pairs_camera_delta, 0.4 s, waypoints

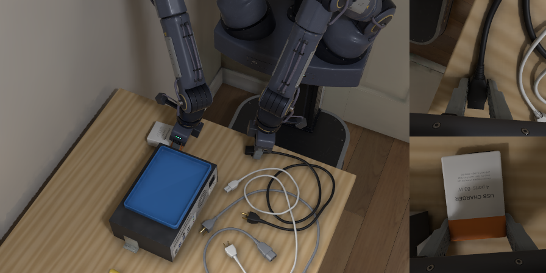R -71 13 1699, -21 50 84, 37 -75 54, 68. L 148 38 1673, -14 58 81, -9 80 -59, 26. Camera 1391, -3 -59 -81

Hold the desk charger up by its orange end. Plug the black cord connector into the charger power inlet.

R: position x=+0 y=-10 z=-14 rotation rx=+0.3 ry=+0.1 rz=+0.1 grip=-10 | L: position x=-1 y=-10 z=-14 rotation rx=+0.3 ry=+0.3 rz=+0.4 grip=-26
